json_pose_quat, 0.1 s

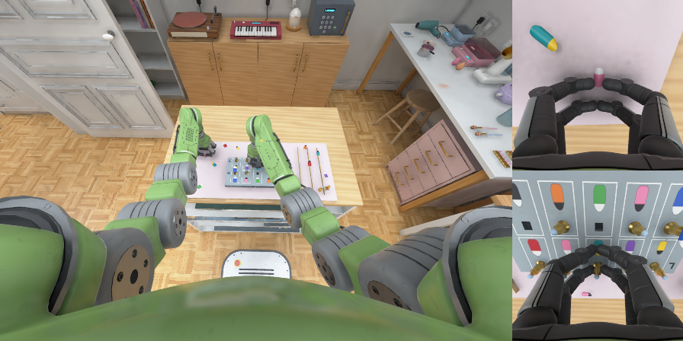R 548 2 53, 3 0 -100, -4 100 0, 0, tips 18 -7 146, 18 6 146, -18 11 146, -18 -13 147. L 629 272 6, 3 0 -100, 7 100 0, 9, tips 18 13 130, 18 -11 130, -18 -7 130, -18 7 130. Base. Camera 99 2 788, 48 1 -88, 2 -100 0
{"right": {"position": [0.548, 0.002, 0.053], "rotation": [0.017, -0.021, 1.000, 0.001], "gripper": 0.000, "thumb": [0.018, -0.007, 0.146], "index": [0.018, 0.006, 0.146], "middle": [-0.018, 0.011, 0.146], "ring": [-0.018, -0.013, 0.147]}, "left": {"position": [0.629, 0.272, 0.006], "rotation": [0.013, 0.034, 0.999, -0.002], "gripper": 0.009, "thumb": [0.018, 0.013, 0.130], "index": [0.018, -0.011, 0.130], "middle": [-0.018, -0.007, 0.130], "ring": [-0.018, 0.007, 0.130]}, "base": [0.000, 0.000, 0.000]}

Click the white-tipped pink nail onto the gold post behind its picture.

{"right": {"position": [0.548, 0.002, 0.052], "rotation": [0.016, -0.021, 1.000, 0.001], "thumb": [0.018, -0.006, 0.145], "index": [0.018, 0.003, 0.145], "middle": [-0.018, 0.006, 0.145], "ring": [-0.018, -0.007, 0.145]}, "left": {"position": [0.629, 0.271, 0.005], "gripper": 0.000, "thumb": [0.018, 0.009, 0.128], "index": [0.018, -0.004, 0.127], "middle": [-0.018, 0.000, 0.126], "ring": [-0.018, 0.000, 0.126]}}
